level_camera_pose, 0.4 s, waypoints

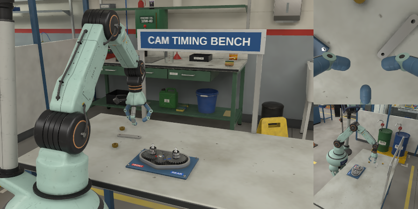R -100 484 1302, 1 100 -2, 18 2 98, 50, tips 0 -33 133, 29 17 133, -28 16 134. Base. Camera 581, -1 29 96, 100 2 0
R475621575501600498518502598050t500500500i500500500m500500500 B500500500

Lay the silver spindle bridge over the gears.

R464631591500600499526501596050
